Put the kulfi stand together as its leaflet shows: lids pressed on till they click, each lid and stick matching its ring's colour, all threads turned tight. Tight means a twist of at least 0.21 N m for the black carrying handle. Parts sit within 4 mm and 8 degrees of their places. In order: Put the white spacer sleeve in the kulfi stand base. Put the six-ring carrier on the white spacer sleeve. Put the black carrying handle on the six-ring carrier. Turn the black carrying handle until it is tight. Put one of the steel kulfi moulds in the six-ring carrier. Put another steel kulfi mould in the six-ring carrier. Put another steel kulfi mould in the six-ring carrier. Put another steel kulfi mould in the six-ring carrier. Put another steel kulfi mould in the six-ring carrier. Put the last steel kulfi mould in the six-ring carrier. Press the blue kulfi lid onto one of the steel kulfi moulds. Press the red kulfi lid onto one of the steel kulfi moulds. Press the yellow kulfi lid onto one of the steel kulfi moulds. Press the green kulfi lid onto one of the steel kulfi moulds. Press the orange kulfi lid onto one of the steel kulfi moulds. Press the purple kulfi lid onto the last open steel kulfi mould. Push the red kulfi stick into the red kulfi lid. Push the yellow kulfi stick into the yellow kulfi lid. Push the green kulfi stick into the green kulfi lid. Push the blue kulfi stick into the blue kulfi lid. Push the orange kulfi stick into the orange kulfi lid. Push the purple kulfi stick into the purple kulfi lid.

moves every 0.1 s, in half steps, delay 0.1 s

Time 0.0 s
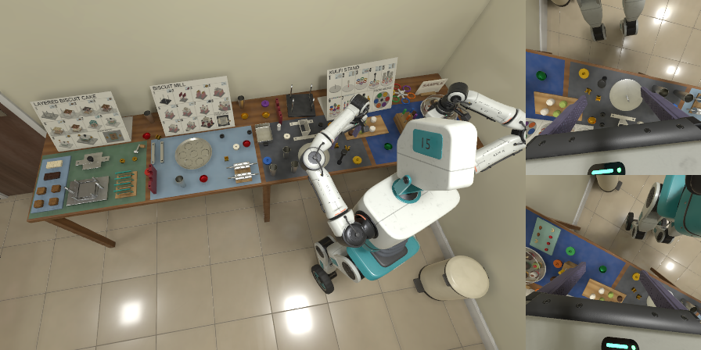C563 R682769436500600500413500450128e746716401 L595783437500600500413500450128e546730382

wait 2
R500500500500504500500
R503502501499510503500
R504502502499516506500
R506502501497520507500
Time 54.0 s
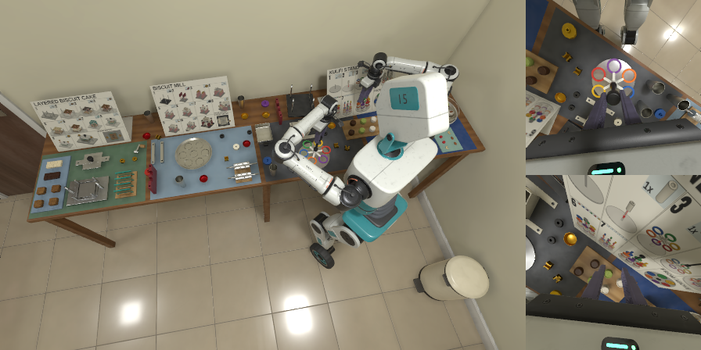C563 R639806523500600500576500565038e709738497 L570801453500600500428500430030e519740398

L498512501500612500500
L498508501500608500500
L500506500500600500500
L500502500500584500516
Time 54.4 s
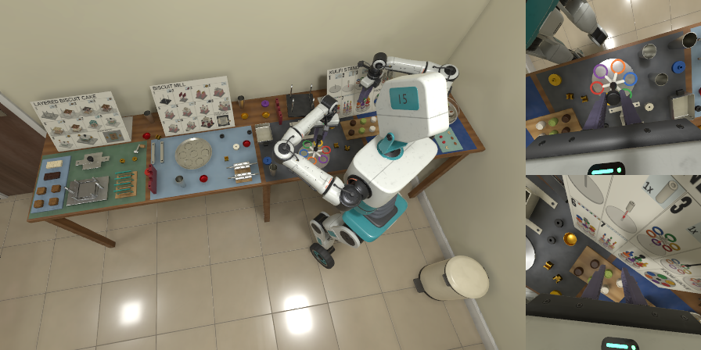C563 R639806523500600500576500565038e709738497 L570801453500600500401500514030e519743398

L500500500500550500500
L500500500500520500500
hold
hold
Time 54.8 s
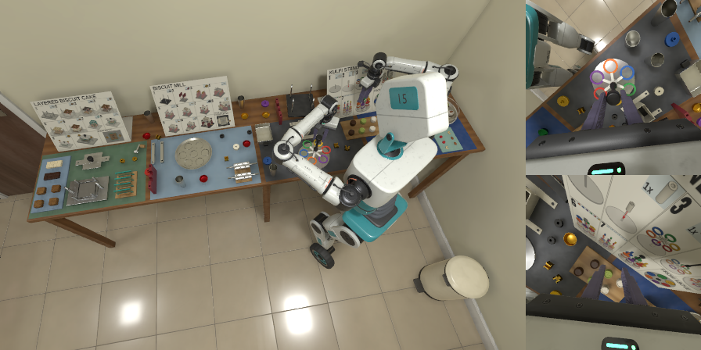C563 R639806523500600500576500565038e709738497 L570801453500600500407500536046e519744398

hold
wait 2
L500500500500464500500
L500500500500428500500
L498500501500406500500
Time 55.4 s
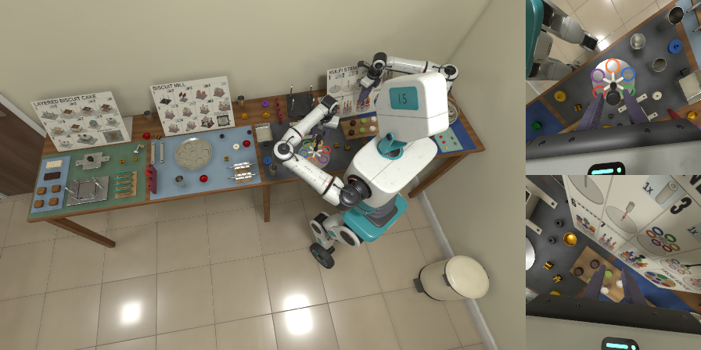C563 R639806523500600500576500565038e709738497 L570801453500600500402500518046e519743398

L498500501500396500500e499484494
L500500500500390500500
L502500499500390500500
L500500500500390500500
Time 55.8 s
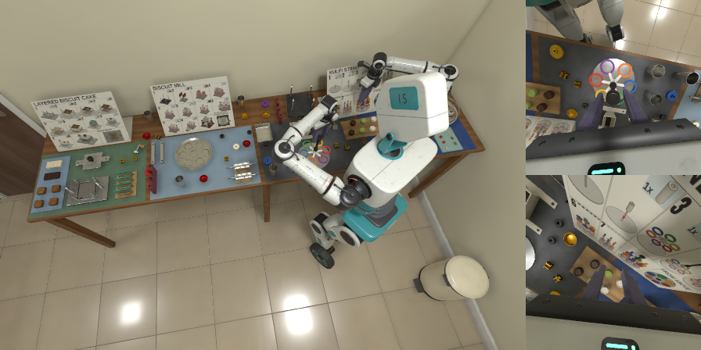C563 R639806523500600500576500565038e709738497 L569801453500600500418500442046e519740398

L500500500500390500500
L500500500500390500500e501480494
L500500500500390500500
L500500500500390500500
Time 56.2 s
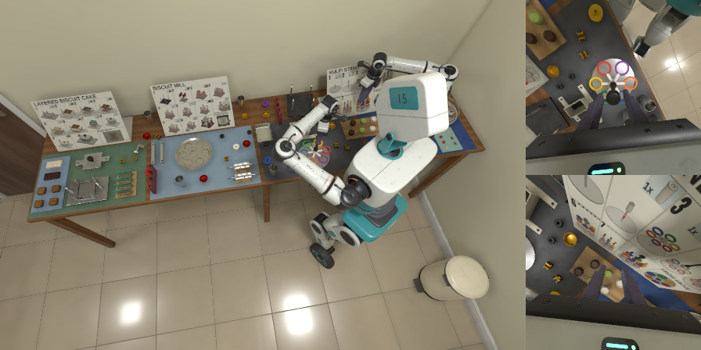C563 R639806523500600500576500565038e709738497 L569801453500600500499500400046e520736397

L500500500502390499500
L500500500502390499500
L500500500500390500500e504478495
L500500500500388500500
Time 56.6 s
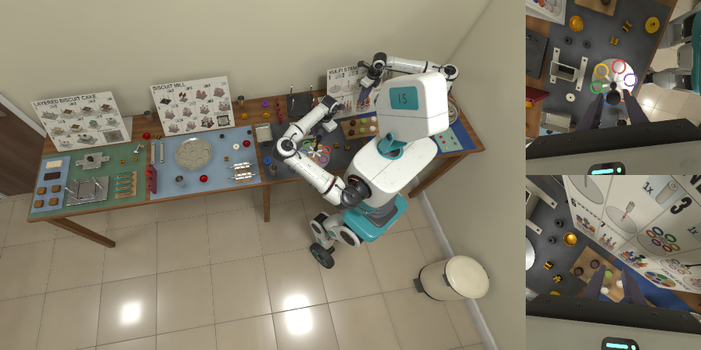C563 R639806523500600500576500565038e709738497 L569801453500600500566500425046e520734396

L500500500500388500500
L500500500500390500500
L500500500500390500500
L500500500500390500500e508472495
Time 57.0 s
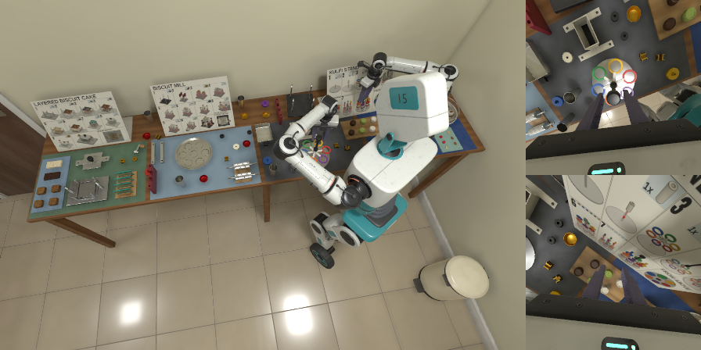C563 R639806523500600500576500565038e709738497 L569801453500600500600500500046e521729396

L500500500500390500500
L500500500500390500500
L502500499500390500500
L500500500500390500500
